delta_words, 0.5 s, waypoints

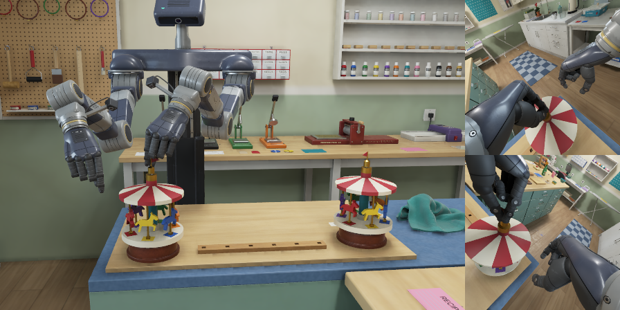R -317 276 952, 16 98 7, 44 0 -90, 23, tips 15 20 125, 16 73 125, 6 44 74, -10 40 66, -21 39 59. L -200 226 977, -32 94 6, 23 1 97, 0, tips 9 -42 123, 18 -47 124, 6 -44 66, -10 -42 59, -21 -41 54. Base. Camera 470, 0 21 98, 100 -1 0

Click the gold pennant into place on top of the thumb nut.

R right 0 open 1t500500500i500500500m500500500r500500499l500500500 L right 5 up 2 near 3 tipnear 1 ccw 1 open 6t503514500i498484499m500500504r500500503l500500502 B500500500
